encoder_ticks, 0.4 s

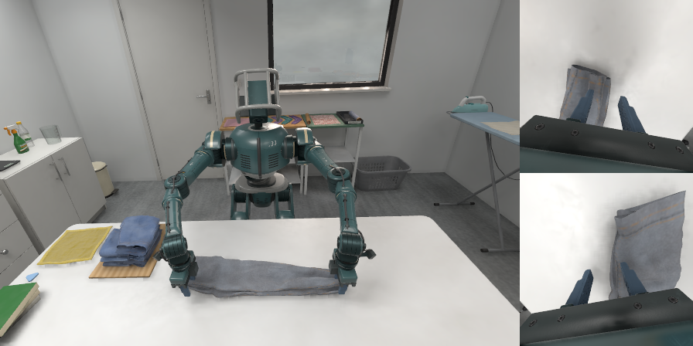R joints 82 22 -89 39 90 -91 -69, 604 -250 52, -14 1 -99, -99 7 14, 50. L joints 86 18 -100 30 100 -89 -79, 613 266 54, -15 0 -99, 99 0 -15, 45. Torso joints 295. Base. Camera 1217 28 803, -89 -2 -46, -1 100 -4
2987,2294,1041,2494,3069,1012,1268,50,3025,2256,909,2393,3183,1032,1154,45,295,0,0,2048

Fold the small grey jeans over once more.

2997,2323,1045,2555,3054,1037,1267,50,3032,2271,895,2426,3175,1105,1173,45,297,0,0,2048
